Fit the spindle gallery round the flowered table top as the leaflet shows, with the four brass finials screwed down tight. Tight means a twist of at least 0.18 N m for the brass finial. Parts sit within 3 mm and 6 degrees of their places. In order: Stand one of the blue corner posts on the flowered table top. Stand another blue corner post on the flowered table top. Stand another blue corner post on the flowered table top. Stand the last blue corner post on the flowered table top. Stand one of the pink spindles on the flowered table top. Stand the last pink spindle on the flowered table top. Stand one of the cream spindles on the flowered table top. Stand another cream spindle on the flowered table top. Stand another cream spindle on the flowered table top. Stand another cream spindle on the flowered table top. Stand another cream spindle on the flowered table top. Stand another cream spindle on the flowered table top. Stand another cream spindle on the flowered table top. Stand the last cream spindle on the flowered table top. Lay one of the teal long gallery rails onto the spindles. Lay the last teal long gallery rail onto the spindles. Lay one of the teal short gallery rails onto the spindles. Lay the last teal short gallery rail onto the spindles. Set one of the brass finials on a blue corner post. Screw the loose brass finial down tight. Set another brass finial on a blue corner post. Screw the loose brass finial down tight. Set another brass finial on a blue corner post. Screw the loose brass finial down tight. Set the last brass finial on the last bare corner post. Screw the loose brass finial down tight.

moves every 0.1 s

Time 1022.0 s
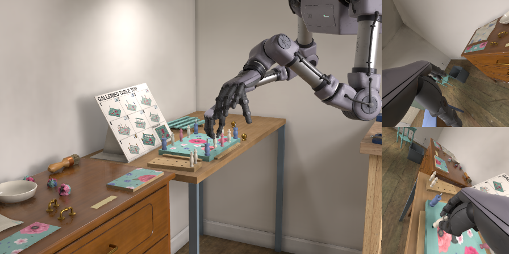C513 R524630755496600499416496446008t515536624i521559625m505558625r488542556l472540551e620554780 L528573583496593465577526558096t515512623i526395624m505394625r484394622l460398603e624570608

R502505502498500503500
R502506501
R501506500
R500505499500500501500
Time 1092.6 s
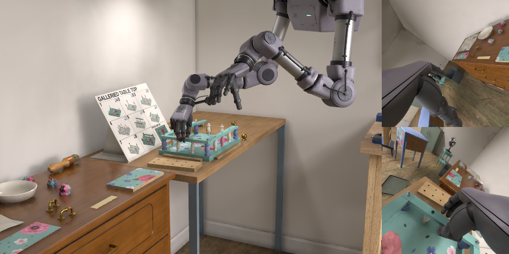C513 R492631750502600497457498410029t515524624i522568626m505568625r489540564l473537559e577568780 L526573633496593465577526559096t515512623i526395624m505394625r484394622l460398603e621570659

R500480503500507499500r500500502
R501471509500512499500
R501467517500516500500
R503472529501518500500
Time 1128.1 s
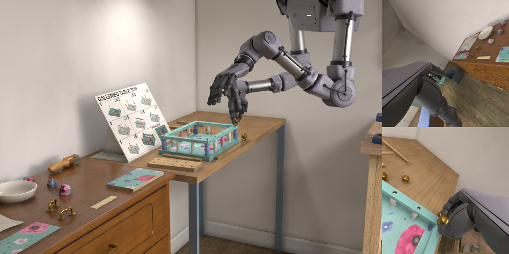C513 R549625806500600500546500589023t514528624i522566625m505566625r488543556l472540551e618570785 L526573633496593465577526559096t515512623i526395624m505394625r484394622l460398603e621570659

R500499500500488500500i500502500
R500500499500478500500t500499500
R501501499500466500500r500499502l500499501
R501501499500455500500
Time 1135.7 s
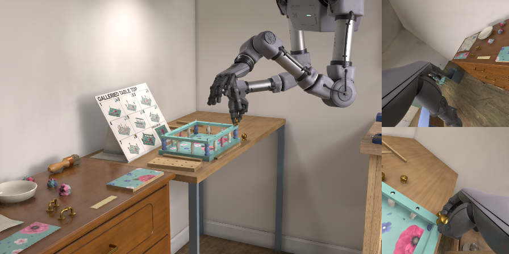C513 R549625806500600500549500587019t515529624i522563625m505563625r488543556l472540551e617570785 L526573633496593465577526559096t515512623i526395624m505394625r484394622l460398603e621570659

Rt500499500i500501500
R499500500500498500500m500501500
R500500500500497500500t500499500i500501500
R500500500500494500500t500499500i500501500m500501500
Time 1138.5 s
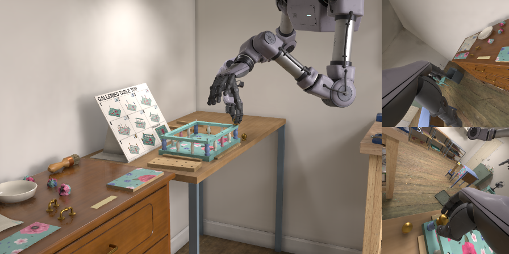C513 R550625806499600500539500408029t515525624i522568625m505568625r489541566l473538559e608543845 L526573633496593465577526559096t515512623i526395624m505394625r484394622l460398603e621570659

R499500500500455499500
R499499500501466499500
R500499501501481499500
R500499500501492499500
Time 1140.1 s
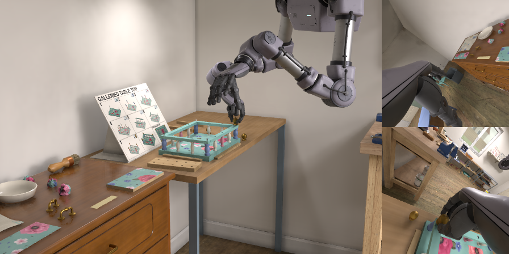C513 R549625806500600500577500437019t515529624i522563625m505563625r489541564l473538557e604555831 L526573633496593465577526559096t515512623i526395624m505394625r484394622l460398603e621570659

R500499500500512500500m500496498r500500497l500500498
R500500500500527500500l500500498
R500500500500543500500t502511497r500500497l500500498
R500500500500552500500t502512497i499494498m500496498l500501498
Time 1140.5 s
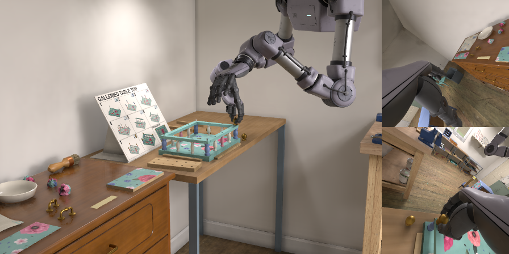C513 R549625806500600500558500419019t514529624i522563625m505563625r489541560l473538555e607547841 L526573633496593465577526559096t515512623i526395624m505394625r484394622l460398603e621570659

R500500500500556501500t502514497i499493498m500495498r500501497l500501498
R500500499499555501500t502514496i499492498m500494498l500501498
R500500499499555501500r500501498l500501498
R500500499499554501500r500501499l500501498
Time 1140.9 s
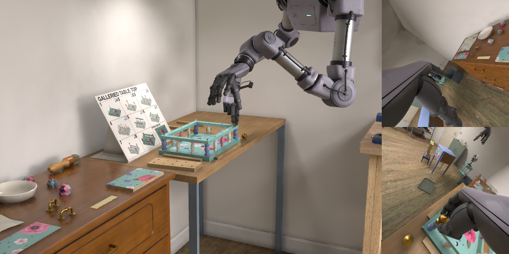C513 R549625806501600501485501401019t515530624i522563625m505563625r488542557l472539553e616532852 L526573633496594465577526559096t515512623i526395624m505394625r484394622l460398603e621570659

R500500499500552501500r500501499
R500500499500550501500
R500500499500551502500
R500500499501551502500
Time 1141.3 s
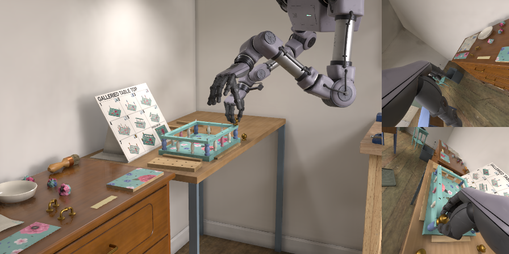C513 R549625806501600499417501444019t515530624i522563625m505562625r488543556l472540551e635536842 L526573633496594465577526559096t515512623i526395624m505394625r484394622l460398603e621570659

R499500498501553501500
R499500499501555500500
R499500499501555501500
R499500499502556501500
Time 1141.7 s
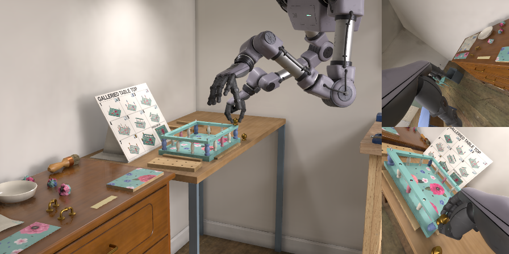C513 R549625806501600499400501505019t514530624i522563625m505562625r488543556l472540551e648548817 L526573633496593465577526559096t515512623i526395624m505394625r484394622l460398603e621570659

R499500499502557500500
R498500500501556500500
R499500500501556500500
R499500500501557500500
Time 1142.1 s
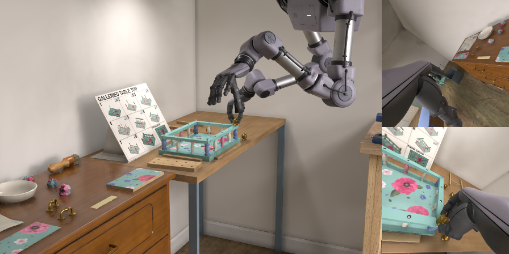C513 R549625806500600499441501581019t514529624i522563625m505562625r488543556l472540551e644559793 L526573633496593465577526559096t515512623i526395624m505394625r484394622l460398603e622570659

R499500500501555499500t504514496
R499500500501555499500
R499500500501556499500
R499499500501549499500
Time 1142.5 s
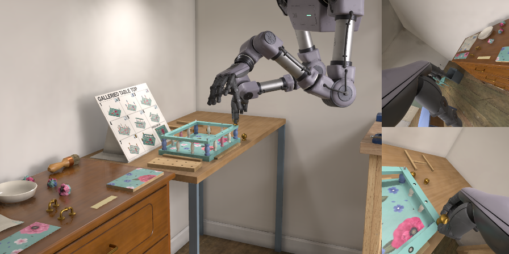C513 R549625806499600499505501600019t515529624i522563625m505562625r488543556l472540551e627567784 L526573633496593465577526559096t515512623i526395624m505394625r484394622l460398603e622570659

R499499500500536498500
R499499500500522499500
R499499500500510499500
hold
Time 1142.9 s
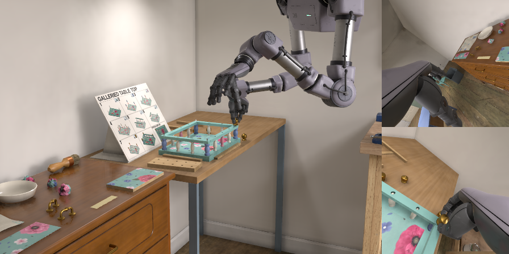C513 R549625806499600500549501587019t515529624i522563625m505562625r488543556l472540551e618570785 L526573633496593465577526559096t515512623i526395624m505394625r484394622l460398603e621570659

hold
Rt502511497i499494498m500496498
Rt501504499i500498499m500498499
R499499500500499500500t500499500i500501500m500501500
R499499500500498500500
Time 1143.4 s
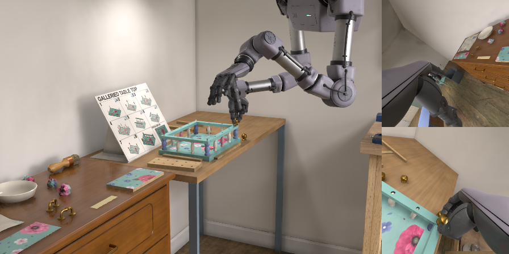C513 R549625806500600500548500588021t515528624i522565626m505564625r488543556l472540551e618570785 L526573633496593465577526559096t515512623i526395624m505394625r484394622l460398603e621570659

R499500500500497500500t500499500
R499500500500494500500t500499500i500501500m500501500
R500500500500485500500t500497500i500503500m500502500
R500500499500475500500m500503500
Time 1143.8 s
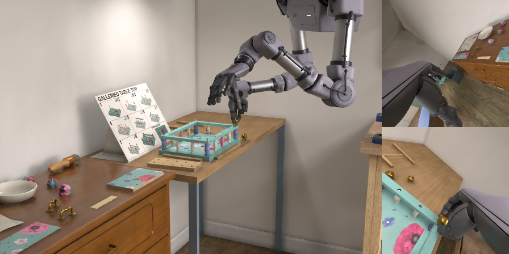C513 R549625806500600500538500592024t515527624i522566626m505566625r488543556l472540551e620569785 L526573633496593465577526559096t515512623i526395624m505394625r484394622l460398603e621570659

R500501499500463500500
R500500499500453500500t501500500i500502500m500502500r500499502l500499501
R501500500500448500500i500501500r500499505l500499504
R502500500500446501500r500499505l500499504
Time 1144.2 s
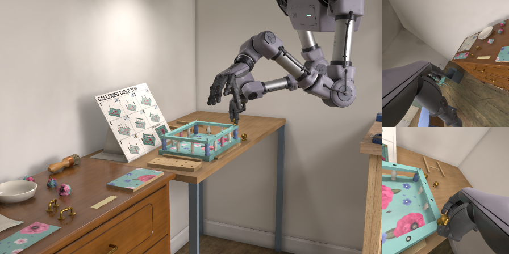C513 R549625806501600500470500595028t515525624i522568626m505568625r488542559l473539553e634565785 L526573633496593465577526559096t515512623i526395624m505394625r484394622l460398603e621570659

R501500500500446501500r500499506l500499505
R501500500500446501500r500499505l500499504
R500499500499446501500r500499504l500499504
R501499500499446501500
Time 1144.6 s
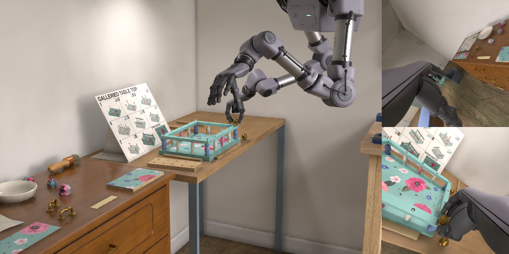C513 R549625806501600501418500557028t515525624i522568626m505568625r489540565l473538558e647556800 L526573633496593465577526559096t515512623i526395624m505394625r484394622l460398603e621570659

R501500500499446501500
R501500500499447501500
R501499501499447500500
R500499501499447500500
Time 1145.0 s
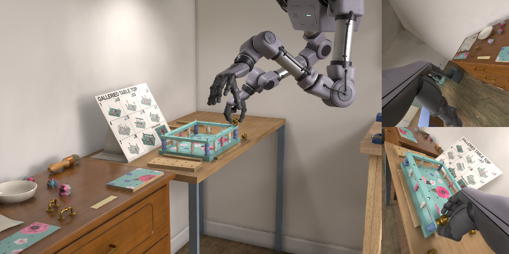C513 R549625806500600501403500477028t516525624i522568626m505568625r489540566l473538559e646544825 L526573633496593465577526559096t515512623i526395624m505394625r484394622l460398603e621570659

R500500501499448500500
R500499501499449499500
R500499501499449499500
R500499500499450499500
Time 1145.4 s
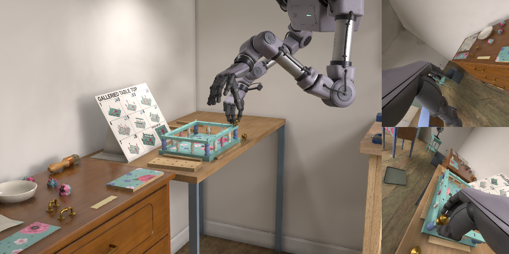C513 R549625806499600501442500419028t516525624i522568626m505568625r489540566l473538559e628533848 L526573633496593465577526559096t515512623i526395624m505394625r484394622l460398603e621570659

R500499500499448499500
R500499500499446498500
R500499500499446498500
R500499499499446498500
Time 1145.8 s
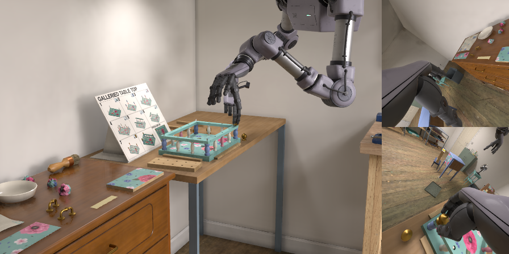C513 R549625806499600501502501400028t516525624i522568626m505568625r489540566l473538559e612535850 L526573633496593465577526559096t515512623i526395624m505394625r484394622l460398603e621570659

R500499500499446498500
R500499500500447498500
R500499500500455499500
R500499499501467499500
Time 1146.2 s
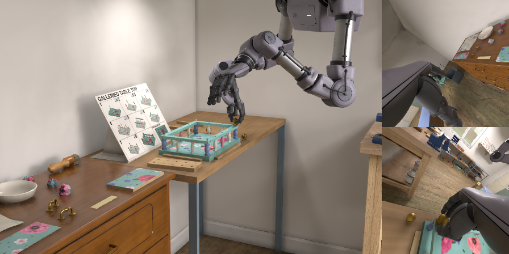C513 R549625806499600499571500430028t516525624i522568626m505568625r489540566l473538559e605551836 L526573633496593464577526559096t515512623i526395624m505394625r484394622l460398603e621570659

R500499501501481498500
R500500500501492498500
R500500501501498499500
hold
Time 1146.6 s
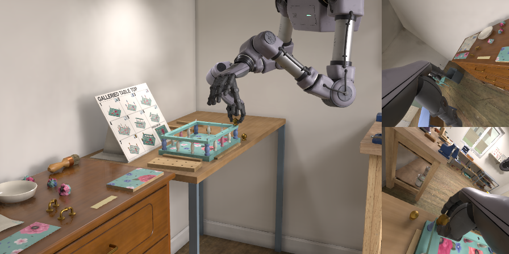C513 R549625806500600500579500439028t516525624i522568626m505568625r489540566l473538559e603556830 L526573633496593465577526559096t515512623i526395624m505394625r484394622l460398603e621570659

Ri500498500m500499500
Rt499504500i499494500m500495500
R500500500500501500500
Rt500504500i499494500m500495500
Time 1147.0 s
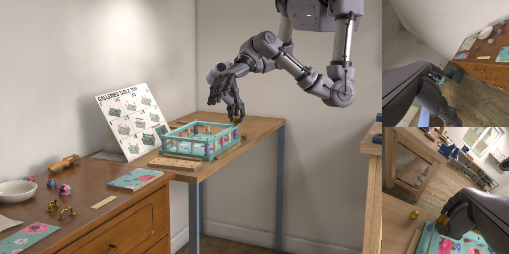C513 R549625806500600500579500438022t515528624i522564626m505564625r489540566l473538559e603556830 L526573633496593465577526559096t515512623i526395624m505394625r484394622l460398603e621570659

R500500500500501500500t500499500i500499499m500495500
R500500500500501500500t501502499i500496499m500499499
Rt501509498i500494498m500497498r500500499l500500499
R499500500500501500500t501514497i499492498m500496498r500500497l500500497
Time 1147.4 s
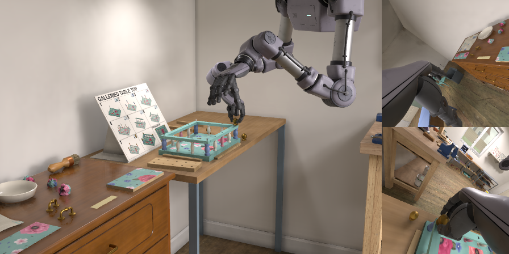C513 R549625806500600500578500437020t515528624i522563626m505563625r489540565l473538559e604555831 L526573633496593465577526559096t515512623i526395624m505394625r484394622l460398603e621570659

R499500500500502500500m500495498
R500500500500506500500i499492498m500494498r500500497
R500500500500512500500r500500497l500500498
R500500500500527500500l500500498
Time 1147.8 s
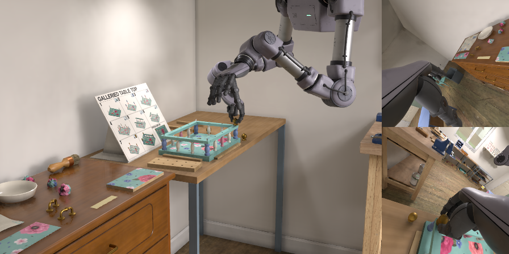C513 R549625806500600500570500428019t514529624i522563626m505563625r489540561l473538556e604554833 L526573633496593465577526559096t515512623i526395624m505394625r484394622l460398603e621570659

R500500500500543501500r500500497l500500498
R500500500500553501500t502514496i499491497l500501498
R500500500500555500500r500501497l500501498
R500500500499555500500l500501498
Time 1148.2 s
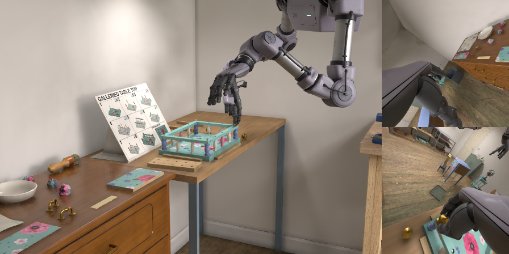C513 R549625806501600501504501400019t515529624i522563626m505563625r488541558l473539553e611538849 L526573633496594465577526559096t515512623i526395624m505394625r484394622l460398603e621570659

R500500500499555501500l500501498
R500500500500554501500r500501499
R500500499500552501500
R500500499500550502500
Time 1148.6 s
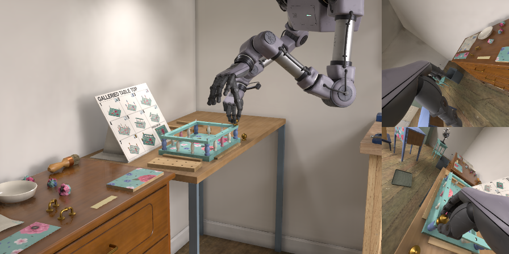C513 R549625806501600500435501424019t515529624i522563626m505563625r488542556l472539551e624531850 L526573633496594465577526559096t515512623i526395624m505394625r484394622l460398603e621570659

R500500499500550502500
R500500499501551501500
R499500499501554501500
R499500499501554501500
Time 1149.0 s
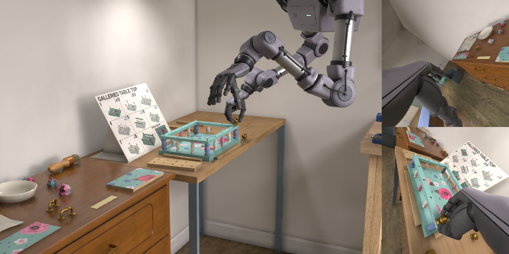C513 R549625806501600499403501476019t515529624i522563626m505563625r488542556l472539551e644542830 L526573633496593465577526559096t515512623i526395624m505394625r484394622l460398603e621570659

R499500499501556501500
R499500499501556500500
R499500499501556500500
R499500500501557500500
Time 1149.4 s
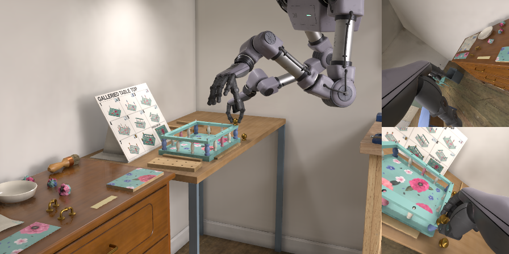C513 R549625806500600499420501560019t514529624i522563625m505563625r488542556l472539551e648554804 L526573633496593465577526559096t515512623i526395624m505394625r484394622l460398603e622570659

R499500500502557500500
R499500500502556499500
R499500500501555499500
R499500500501555499500
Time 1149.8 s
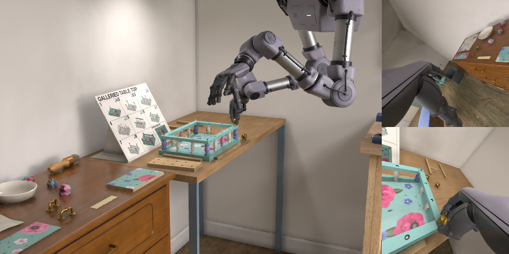C513 R549625806499600499484501599019t514529624i522563625m505562625r488542556l472539551e636564787 L526573633496593465577526559096t515512623i526395624m505394625r484394622l460398603e622570659

R499500500501555499500
R499500499501551499500
R499499500500537499500
R499499500500522499500
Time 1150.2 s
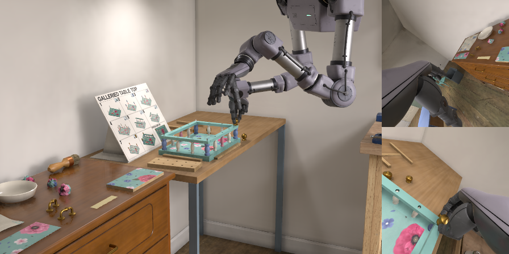C513 R549625806499600500544501590019t514529624i522563625m505563625r488542556l472539551e620569785 L526573633496593465577526559096t515512623i526395624m505394625r484394622l460398603e622570659

hold
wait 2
Rt502508498i500496499m500496499r500501500
Rt500501500i500499500m500499500r500501500
R499500499500499499500t500499500i500501500m500501500r500499500
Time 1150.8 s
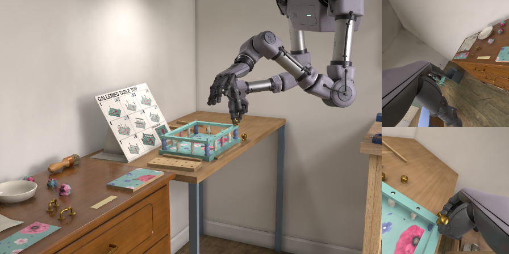C513 R549625806500600500548500587020t514528624i522564626m505563626r488543556l472539551e618570785 L526573633496593465577526559096t515512623i526395624m505394625r484394622l460398603e621570659

Rr500499500
R500500499500497500500t500499500i500501500m500501500
R500500500500494500500t500499500m500501500
R500500500500485500500t500497500i500503500m500503500
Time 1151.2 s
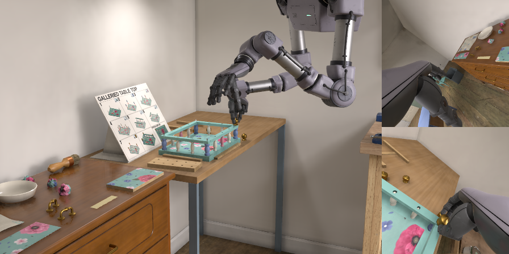C513 R549625806500600500546500589023t514527624i522565626m505565626r488542556l472539551e618569785 L526573633496593465577526559096t515512623i526395624m505394625r484394622l460398603e621570659

R500500499500475500500
R501500499500462500500t500499500
R501500500500452500500t501500500i500501500r500499503l500499502
R501500500500448501500r500499505l500499504
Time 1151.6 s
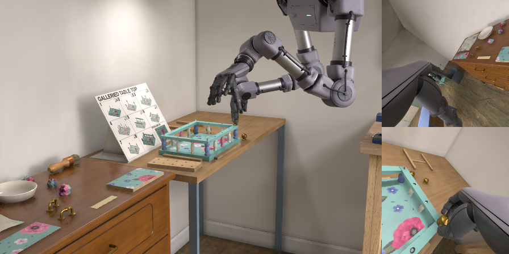C513 R549625806501600500497500600028t514525624i522568626m505568626r488541557l472539552e630566784 L526573633496593465577526559096t515512623i526395624m505394625r484394622l460398603e621570659

R501500500500447501500r500498506l500498505
R501500500500447501500r500499506l500499505
R501500500500446501500l500500504
R501500500499446501500r500500503l500500503
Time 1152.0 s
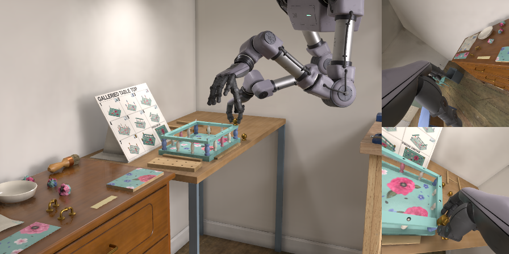C513 R549625806501600501431500572028t514525624i522568626m505568626r489540564l473538558e645558795 L526573633496593465577526559096t515512623i526395624m505394625r484394622l460398603e621570659

R501500500499446501500
R500499500499447500500
R500499500499446500500
R500499500499447500500
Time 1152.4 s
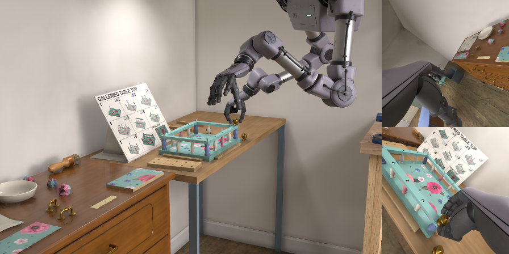C513 R549625806501600501400501504028t514525624i522568626m505568626r489540566l473537560e648548818 L526573633496593465577526559096t515512623i526395624m505394625r484394622l460398603e621570659

R501499501499447500500
R501499501499447500500
R500499501499448500500
R500500500499449500500
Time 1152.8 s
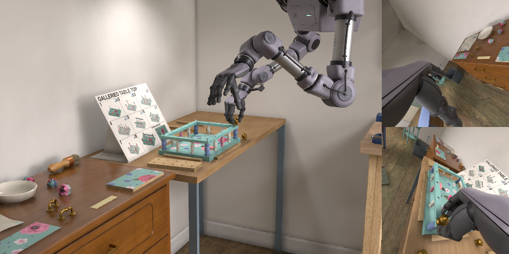C513 R549625806500600501423500436028t514525624i522568626m505568626r489540566l473537560e634536843 L526573633496593465577526559096t515512623i526395624m505394625r484394622l460398603e621570659

R500500500499449499500
R500499501499448499500
R499498501499448498500
R500498500499447498500
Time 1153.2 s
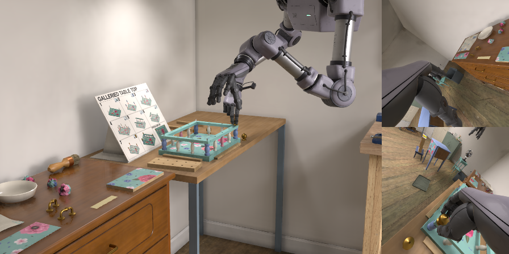C513 R549625806499600501484501401028t514525624i522568626m505568626r489540566l473537560e615532852 L526573633496593465577526559096t515512623i526395624m505394625r484394622l460398603e621570659

R500499499499447498500
R500499500499446499500
R499499500500446499500
R499499500501455498500
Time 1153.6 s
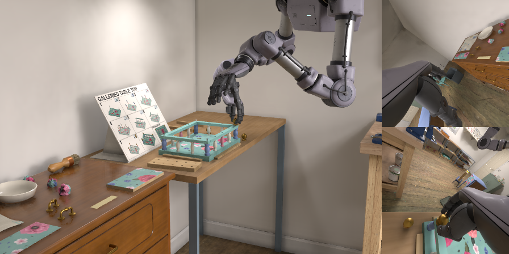C513 R549625806498600499555500416028t514525624i522568626m505568626r489540566l473537560e607547840 L526573633496593464577526559096t515512623i526395624m505394625r484394622l460398603e621570659

R500500500501466498500
R500500500501481498500
hold
hold
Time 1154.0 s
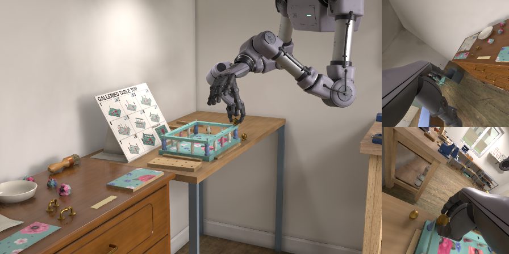C513 R549625806500600500579500438028t514525624i522568626m505568626r489540566l473537560e603556830 L526573633496593465577526559096t515512623i526395624m505394625r484394622l460398603e622570659

R500500501500500500500
hold
hold
Rt501501500i500497499m500498499
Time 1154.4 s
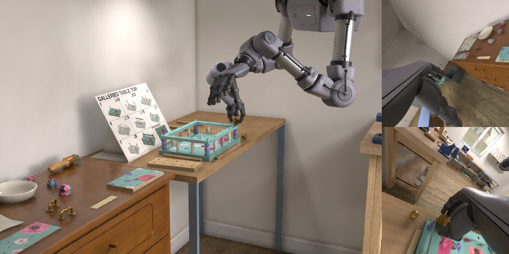C513 R549625806500600500579500438028t514525624i522568626m505568626r489540566l473537560e603556830 L526573633496593465577526559096t515512623i526395624m505394625r484394622l460398603e621570659

Rt501504500i499494499m500494499
Rt500505500
R500500500500501500500t500504500i500498500m500496500
Rt500501500i500499500m500501500
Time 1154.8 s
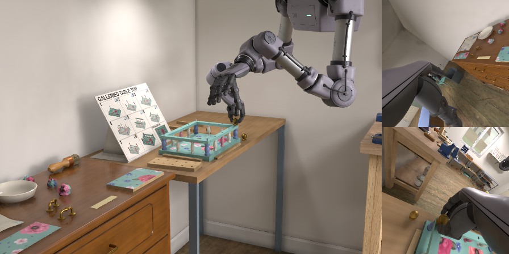C513 R549625806500600500578500438021t515528625i522565625m505564625r489540566l473537560e603556831 L526573633496593465577526559096t515512623i526395624m505394625r484394622l460398603e621570659

R500500500500501500500t502516495i499492498m500493497r500501499l500500499
R500500500500501500500t503531487i499484494m500485493r500500497l500500497
R500500500500502500500t505540480i498479491m500480490
R500499500500507500500t505538481r500500497l500500497
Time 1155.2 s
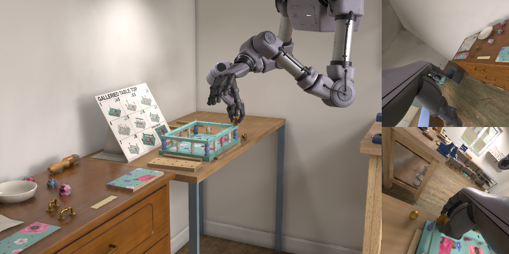C513 R549625806500600500576500436017t515531624i522563625m505562624r489540563l473537557e603555831 L526573633496593465577526559096t515512623i526395624m505394625r484394622l460398603e621570659

R500499499500515500500t505539481i498479492m500481491r500500497l500500498
R501500499500530500500r500500497l500500498
R501500499500544500500r500500497l500500498
R500500499500552500500
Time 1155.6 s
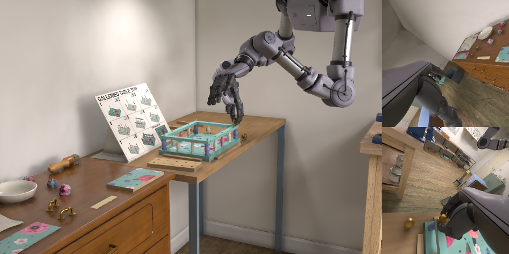C513 R549625806501600500540500408017t513531624i522562625m505562625r489540559l473538554e607547841 L526573633496594465577526559096t515512623i526395624m505394625r484394622l460398603e621570659

R500500499500554501500t507539480r500501497l500501498
R500500499500555501500
R500500499499554501500
R499500499499553501500t508539480r500501499l500501499
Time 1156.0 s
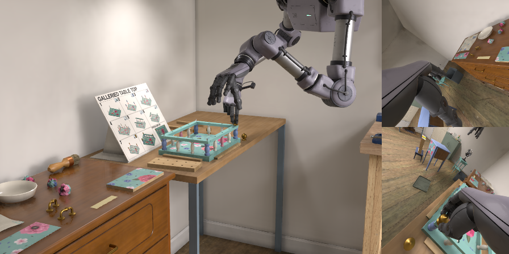C513 R550625806501600500474501403017t514531624i522563625m505562625r488541557l473538553e616532852 L526573633496594465577526559096t515512623i526395624m505394625r484394622l460398603e621570659

R499500499500553501500
R499500499500552501500
R499500498501551501500r500501499l500501499
R499500498501551501500
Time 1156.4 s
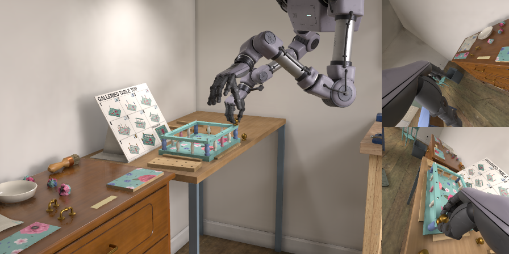C513 R549625806501600499412501453017t514531624i522563625m505562625r488542556l472540551e636537841 L526573633496594465577526559096t515512623i526395624m505394625r484394622l460398603e621570659

R499500498501554501500
R499500499501554501500
R498500499502555501500
R498500499502555501500
